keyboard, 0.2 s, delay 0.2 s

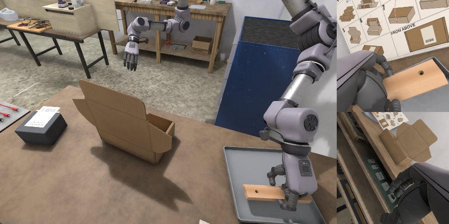R -201 500 911, -17 94 -28, 14 -26 -96, 41, tips 15 19 125, 23 75 126, 5 75 125, -13 75 122, -34 75 109. L 319 513 194, -13 99 -8, -7 7 100, 24, tips 14 -19 109, 23 -72 109, 5 -45 63, -12 -43 56, -28 -40 51. Base. Camera 561, 1 69 73, 100 -1 0

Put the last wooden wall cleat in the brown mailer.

R> x1 L> a40 r10 w25 e1 x15
